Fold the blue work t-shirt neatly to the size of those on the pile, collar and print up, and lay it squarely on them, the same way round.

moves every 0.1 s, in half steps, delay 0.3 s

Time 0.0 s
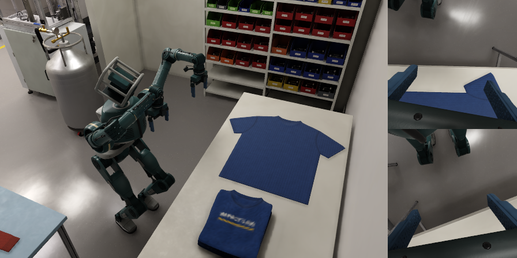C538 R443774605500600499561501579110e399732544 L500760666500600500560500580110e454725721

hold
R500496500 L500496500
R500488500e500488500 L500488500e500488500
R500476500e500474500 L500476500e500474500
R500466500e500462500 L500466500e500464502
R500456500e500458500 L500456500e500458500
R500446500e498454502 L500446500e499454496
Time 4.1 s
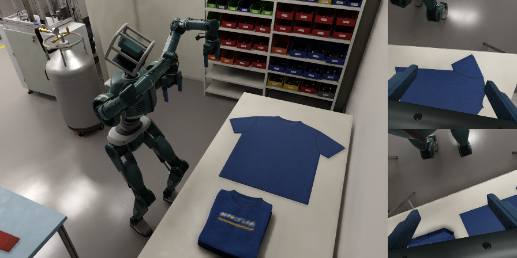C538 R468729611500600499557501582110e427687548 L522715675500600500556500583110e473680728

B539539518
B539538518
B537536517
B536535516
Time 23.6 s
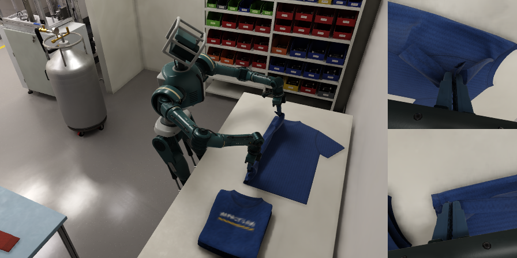C538 R567817560491600505543499590004e500744538 L627800658519598491543500590004e575764723

R500500500
hold
hold
hold
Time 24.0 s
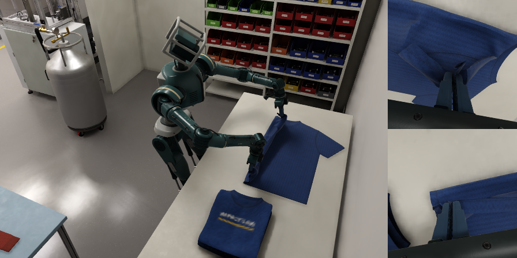C538 R568818559490599505543500590004e501744540 L630801656521597490543500590004e575764722

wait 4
R500502500500506500500e504492501 L500502500500496502500
R500502500498512500500e500494500 L500504500500492502500
R500502500498516500500 L498506498499490504500
R498504502498520500500 L496510499499488504500
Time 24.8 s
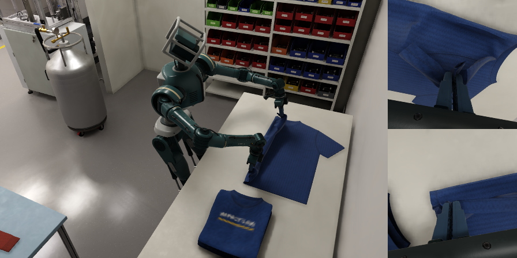C538 R568818559491599505543500590004e501744540 L630801656521597490542500591004e575764722

R498506502496522499500 L496512499499486506500
R498506502496526499500 L496512499499484506500
R500506502496528499500 L496512499499482506500
R500506502498530498500 L496514499499480506500
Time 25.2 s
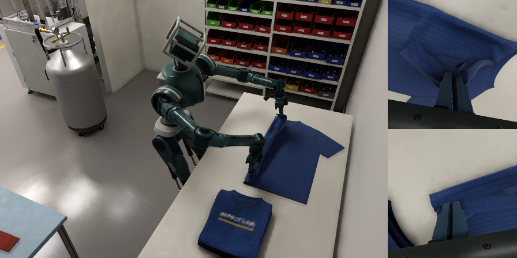C538 R568818559491600504555501584004e502744540 L629803656519598491535502594004e575765721

R500506502498532498500 L494516499499480506500
R498506502496534499500 L494516499500478508500
R498506502496536499500e502494500 L494514499500478508500
R498508502496536499500 L496514499500476508500
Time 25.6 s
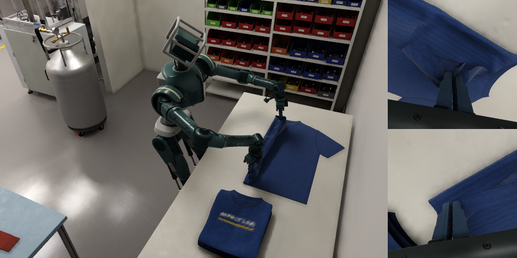C538 R568820560493600504571502570004e501745539 L628806656515599493521504598004e575766719

R500506502498536498500 L496516499502476508500e500500492
R498508502498536498500 L494516499502476508500
R498506502498536498500 L494516499501478506500
R499506504497536496500 L494516499501478506500
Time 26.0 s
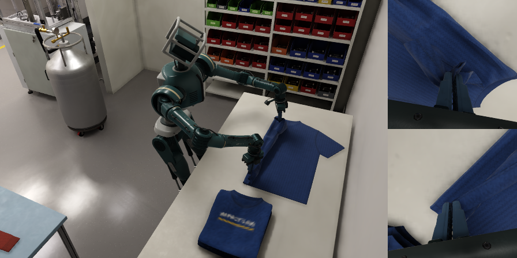C538 R568821560495600502587503549004e501744539 L627809656510599495504505600004e574768717

R500506502497534496500 L496514501501478506500
R500506502498532498500 L496514499501478506500
R500506502498530498500 L496514499501480506500
R498506502498528498500 L496512499501482506500
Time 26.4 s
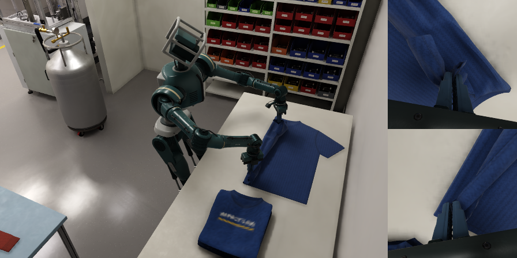C538 R568823561498600502597502525004e500745539 L626813656506600497488503599004e574768715

R498506500498524498500 L496510499501484506500
R500504500500520498500 L496510499503486504500
R500504502500518498500 L496508501503488504500
R500502502500516500500 L498506500500492502500
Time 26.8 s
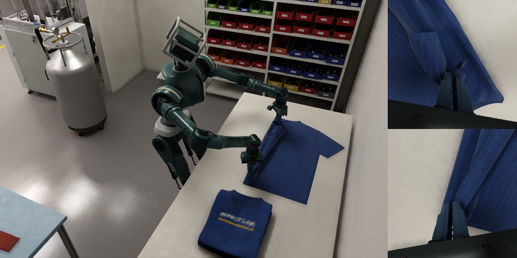C538 R568824561499600501600501506004e499746538 L625815655503600499475502597004e574770712

hold
L500502500500498500500
hold
hold
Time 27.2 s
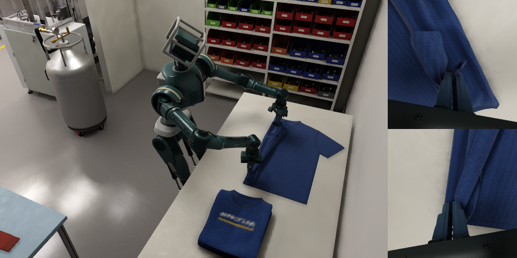C538 R568824562500600501600500491004e499746538 L624817655500600500467500594004e574770711

hold
R496498501498496498500 L495492503500504500500
R492494502498490498500e495488495 L487486507500508500500
R490490502500484500500 L484480510500510500500
R491490504500482502500 L482480510500512500500
R489492504500480500500 L480478512500512500500
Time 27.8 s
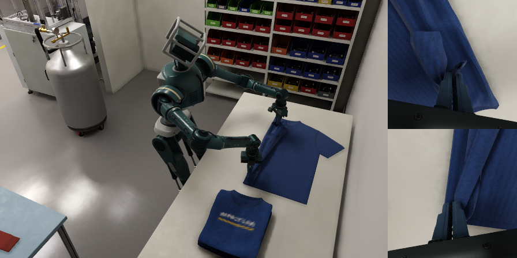C538 R568824562500600500600500492004e499746538 L624816655500600500467500594004e574770712

R487490505500480500500 L478478513500514502500
R487488505500478500500 L474476513500516502500
R487488505500476500500 L472476514502516500500
R485490507500474500500 L471478516502516500500
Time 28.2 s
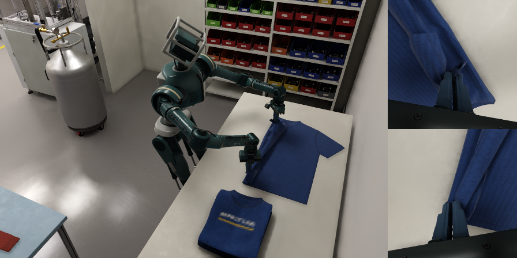C538 R566823562500600500600500503004e498744537 L620813657500600500474500597004e573770716

R481490508500474500500 L469478517500518500500e499484535
R481492508500474500500 L467478519500518500500e500476541
R481492508500472500500 L465480519500518502500e497480537
R479494508500472502500 L463484520500518502500e495482536
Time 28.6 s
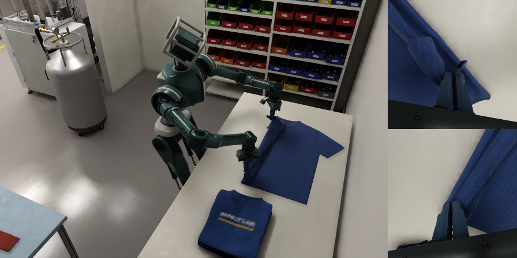C538 R563820563500600500598500521004e495743535 L615808660501600500486500599004e573769721

R479494506500472502500 L461486520500518502500e496478538
R479494508502474500500 L461488520500518500500e494482538
R477496509502474500500 L459490521500518500500
R477498509500474500500e486490493 L457494521500518502500
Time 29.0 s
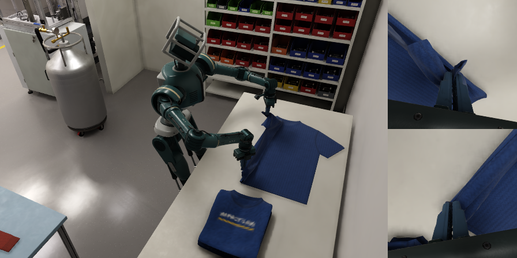C538 R558818565500600500591500542004e492742534 L607803665500600500501500600004e572765730

R477500509500476500500 L458496523500516502500
R477500509500478500500 L458500523500514500500
R475502509500478500500 L456504523500514500500
R478504511500478500500 L455508521500514500500
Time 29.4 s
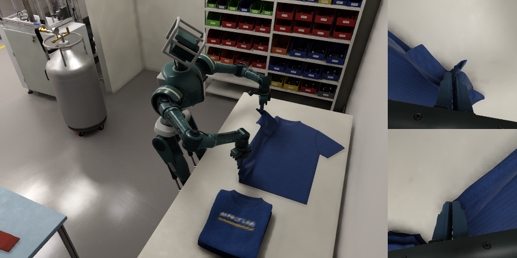C538 R554818567500600500581500559004e489741532 L598801669500600500514500599004e570762737

R478506511500478500500 L457512521500512502500
R477510509500480500500 L457516521500512502500
R477512509500482500500 L458520523500512500500
R478512511500484502500 L457524521500510500500
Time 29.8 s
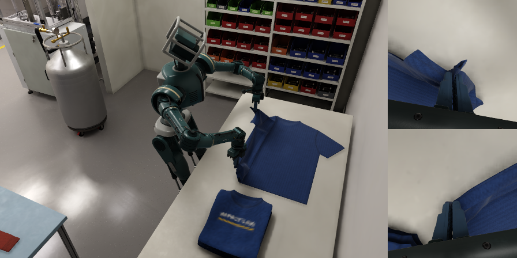C538 R549818569500600500570500571004e487740531 L589802674501600500524500597004e566761745

R479512508500484502500 L459526521500510500500
R481514506500484500500 L461528520500510500500
R481514508500486500500 L463528520500508500500
R481514508500488500500 L465530517500506502500
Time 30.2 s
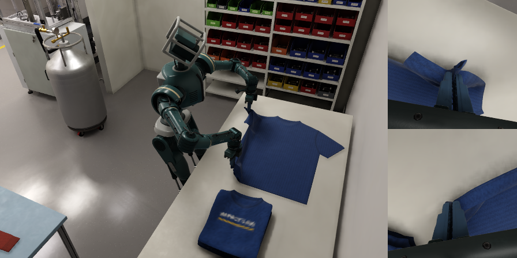C538 R544820571500600500559500580004e484741530 L580806679500600500532500595004e562761751

R483516508500490500500 L467530517500506502500
R483516508500490500500 L468528515500506500500
R485514507500492500500 L470526514500506500500
R487512505500492500500 L472528514
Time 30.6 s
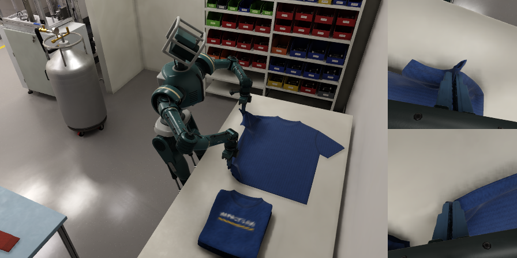C538 R540823572500600500551500586004e483742529 L572812683500600500537500593004e557760757

R489512504500494500500 L478526511500504500500
R489512504500496500500 L480522510
R491510504500496500500e500500500 L482518510500502500500
R494506501e502494500 L489510506
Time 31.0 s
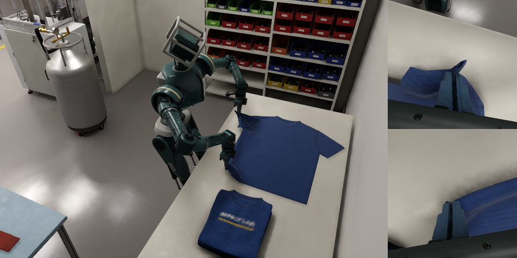C538 R537826574500600500545500589004e482744529 L565818686500600500541500591004e554759760

Re502494500
L500500500
hold
hold
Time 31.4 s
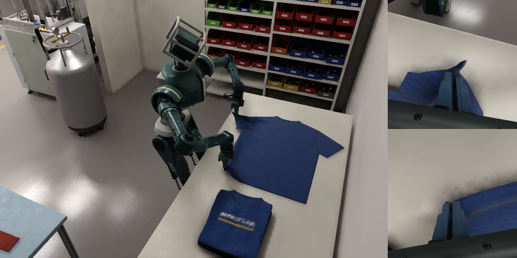C538 R535828575500600500543500590004e481744529 L562822688500600500542500591004e552759762

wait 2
B496500500
B485500500
B472500500
B458500500
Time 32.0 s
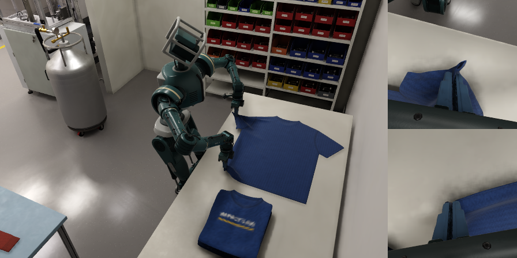C538 R535828574500600500543500590004e481744529 L562822688500600500542500591004e552759762

B448500500
B441500500
B438500500
B439500500
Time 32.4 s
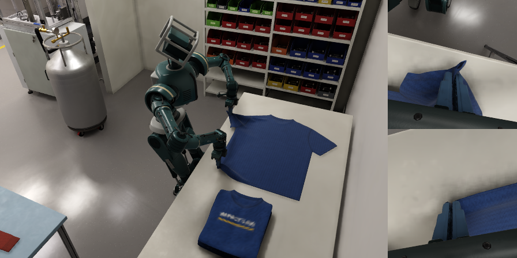C538 R523828580500600500543500590004e472744533 L550822693500600500542500591004e542759767

R500500500 B443500500
B450500500
B461500500
B474500500
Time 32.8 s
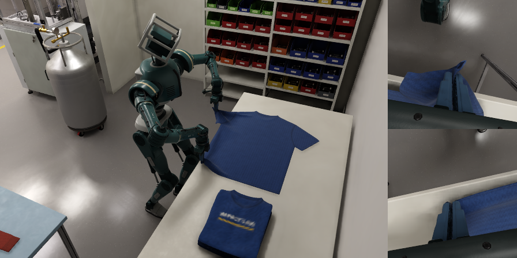C538 R499828592500600500543500590004e449744544 L526822705500600500542500591004e519759778

B488500500
hold
hold
hold
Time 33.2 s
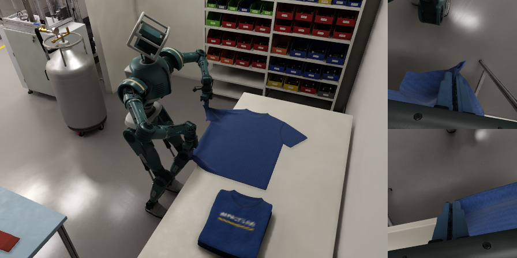C538 R485828598500600500543500590004e432744552 L512822711500600500542500591004e503759785

hold
hold
hold
R502496500504506499500 L502492500496494503500
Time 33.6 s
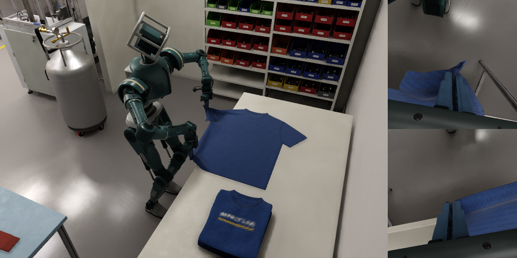C538 R485828598500600500543500590004e432744552 L513822711500600500542500591004e503759786

R504492499507512496500 L505484497493488504500
R504492497509514496500 L507480496493486504500
R504492497509514496500 L507480496491486504500
R504492497509516496500 L507480496491484506500
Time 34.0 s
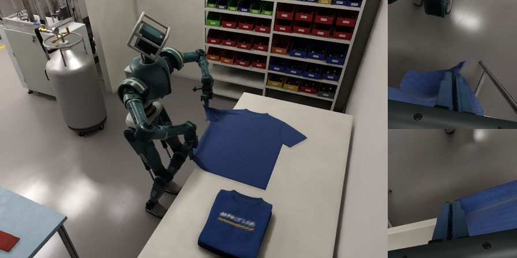C538 R486828598500600501544499590004e432744552 L513821711499600499541501591004e502758786

R504492499509516496500 L507480496491484506500
R504492497510518498500 L511480494491482506500
R505492497510518498500 L511480494491482508500
R505492497512518498500 L511480494491482508500
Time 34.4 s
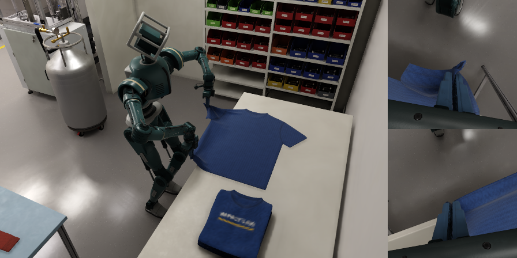C538 R486826598504600508554491584004e427744551 L514817710496600492530509595004e501755788

R506492499512518498500 L511480494491480508500
R505492497512520498500 L513480493491480508500
R507492496512522498500 L515482493491480508500
R505492497512522500500 L515484493490478510500
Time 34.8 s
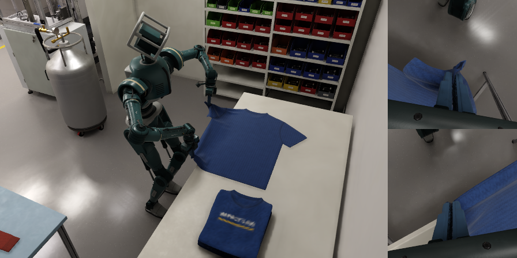C538 R487824597507598516565483574004e424744550 L517812709492598484515517597004e500752790

R505494497515522501500 L517484492492478510500
R507494496515522501500 L517484492492476512500
R507494496515524501500 L516486490492476512500
R507494496515524501500 L518488490492476512500
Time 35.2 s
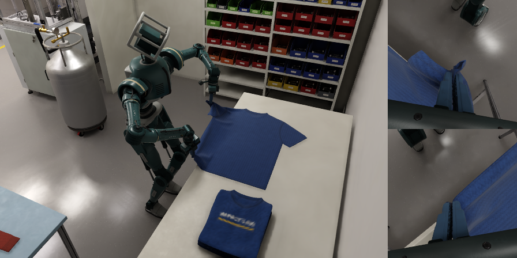C538 R489823597511597524576477561004e420744549 L520808707489596476498524597004e500749791

R507494496515526501500 L518488490492476512500
R509496496515526503500 L520488490491474514500
R509496496517526505500 L524490489491472516500
R509496494519528504500e494496499 L526490487491472516500
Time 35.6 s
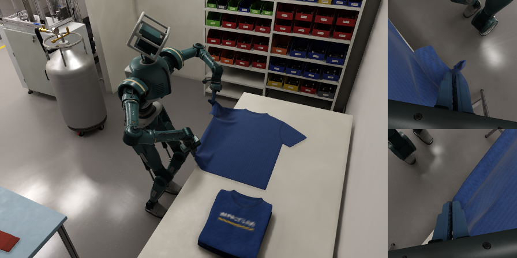C538 R490821596515594532585472544004e417745549 L523805705485594469479528594004e500749791

R509496494519528504500e494496499 L525490485491472516500
R511496496518528507500e492506500 L527490484491470516500
R509496496520528508500e490510500 L529490484491470518500
R511496496520528510500e492506500 L531492483491470518500
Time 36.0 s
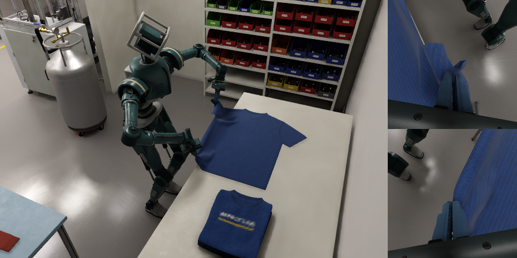C538 R492820595519589540593470522004e415745548 L528803703482590459458530585004e500750790

R511496494520528510500e498504500 L531492483492468520500
R511496496520528510500 L533492481494468520500
R511498496519528512500 L533494483494470520500
R511498494519528512500 L533496483494470520500
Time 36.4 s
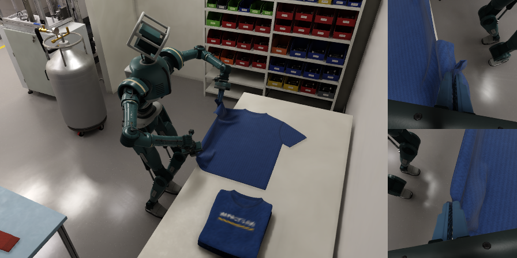C538 R495820594522584549597475499004e413746548 L535801699480584450436528572004e502752788

R511498496517528513500 L533496483496470519500
R511498494515526515500 L531496483498472519500
R511500494515526515500 L529498484498472519500
R511502494515524515500 L531502483500472520500
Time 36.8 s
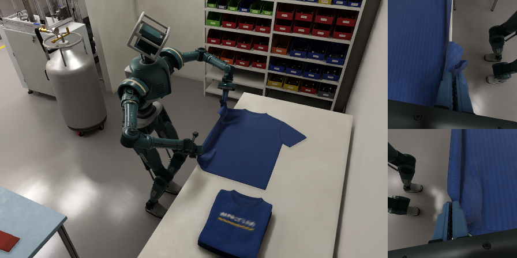C538 R497819593526579556596485476004e413748549 L542800695480579441418519554004e504755786

R511502496513524516500 L531506483500474520500
R513502495512524518500 L531510483500474518500
R513502493512524518500 L531512483500472518500
R511502494513522516500 L531512483500474518500
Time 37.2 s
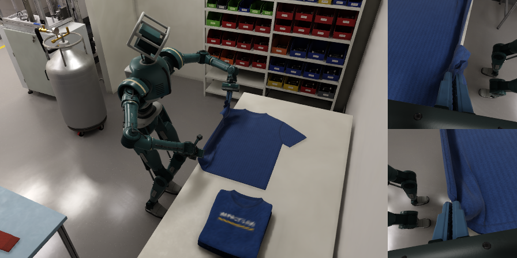C538 R499819592528575560591500458004e414749549 L548800692481575437407507536004e507759782

R511504494513522516500 L531516483500474518500
R513504493511522516500 L531518483500474518500
R513504493511522516500 L532518485500474518500
R511504496511522516500 L532518485500476518500
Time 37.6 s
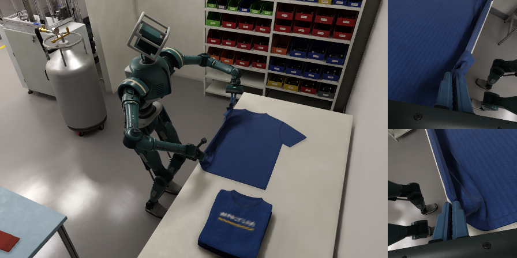C538 R502820591529573562581516444004e416750549 L555803688483572433402493518004e509762777

R511506494511520516500 L530520486501476516500
R511506494510520516500 L528520486501478516500
R511506494510520516500 L526520487501478516500
R509504496510518516500e513492501 L526518488501478516500
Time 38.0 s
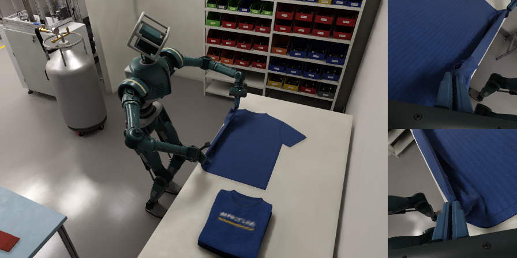C538 R505820590530571563568530434004e418751550 L562807685485570430402479500004e512766773

R509504496508518517500e513494501 L524518489501480514500
R511504496508518517500e515498503 L522516489500480512500
R507506494508518517500 L520516490500482512500
R507506494507516515500 L521514492500482512500
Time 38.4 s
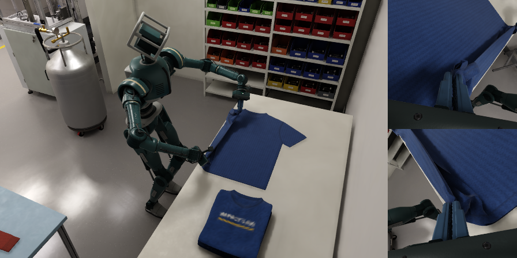C538 R506822589530570564556542428004e421751550 L566811682488570429406469486004e514768768

R509506496507516513500 L519516492500482512500
R508506498507516515500 L519516492500482510500
R507506496507516515500 L516516490500484510500
R507504494507516513500 L515516493500486510500
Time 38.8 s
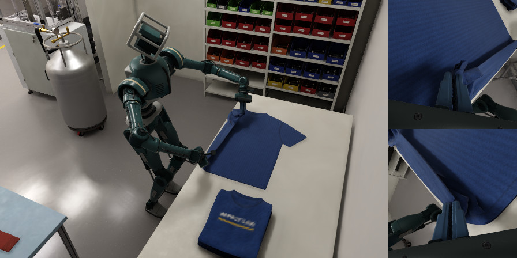C538 R509823588530571564539552424004e423751551 L572814680492569428413460472004e515770764

R505506497505514513500 L515516495500486510500
R505506497505514513500 L515514493500486508500
R507506496504514511500 L515514493500486508500
R507506496506512511500 L513514493500486508500
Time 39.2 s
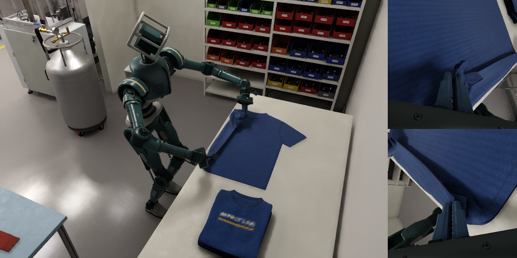C538 R510824587530570564524559423004e425751551 L575818678494568427420453462004e516771761

R505506497506512511500 L511514496500488508500
R505506497504512511500 L511514496500488508500
R505506497504512509500 L511512496499490506500
R504502499503508505500 L507508496499494504500
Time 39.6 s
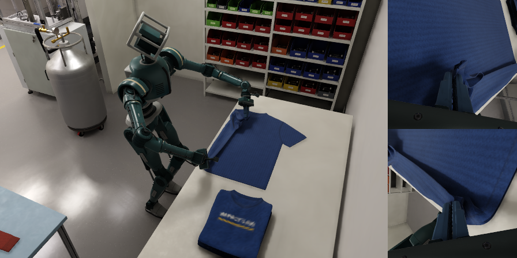C538 R512825586530570564512564424004e427752552 L578821677498568426428448455004e517773758

R500502500
L500500500500498500500
hold
hold
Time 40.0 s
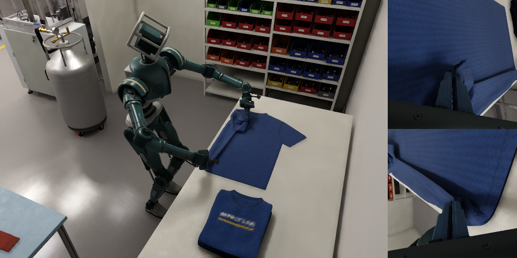C538 R513826586530570564503567425004e429752553 L580823676499567426432445451004e517774756

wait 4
R504502497500500502500 L506502499504498499500
R505502497 L512504498506498499500
R509504496498502502500 L517504494508496498500
R511504494498504502500 L519506494510494500500e515486485
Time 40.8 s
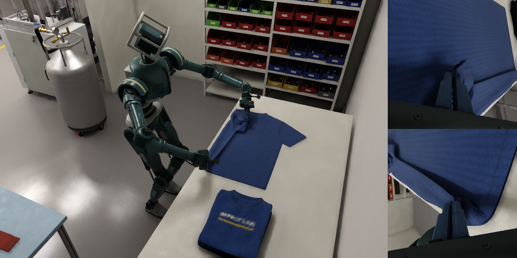C538 R513826586530570564503566425004e428752552 L580823676499567426433445451004e517774756

R513504493499504504500 L523508493514494499500
R515506493499502504500 L525508493514492497500
R516508490499502504500 L527510492516492497500
R515508493499504504500 L527508494516492497500
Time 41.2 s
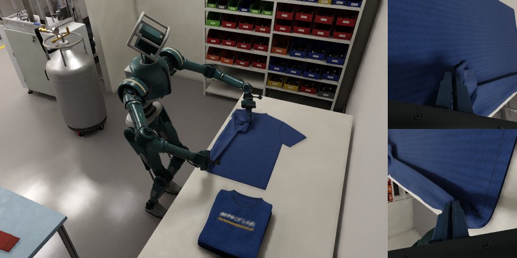C538 R514827585530571563501566425004e430752553 L583824675502571430434449446004e519772754

R514506491499504504500 L527508492516492497500
R514506491 L527508492513492495500
R513506493498502502500 L525508493511492496500
R511506494499504504500 L522508496511492496500
